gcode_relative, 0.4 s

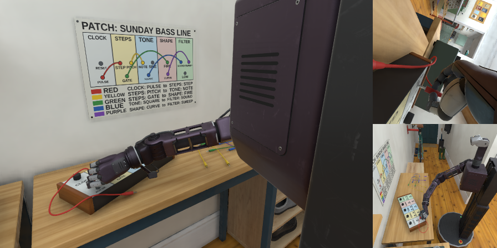R 405 341 74, 48 80 -37, -85 53 4, 0, tips 14 29 90, 16 45 92, 6 37 52, -9 36 47, -18 35 43. Base. Camera -157 222 378, 92 -26 -28, -28 -96 -2

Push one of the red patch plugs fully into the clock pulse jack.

G91 G1 X0.5 Y-1.3 Z14.9 A-0.7 B-0.2 C0.5 S0.2
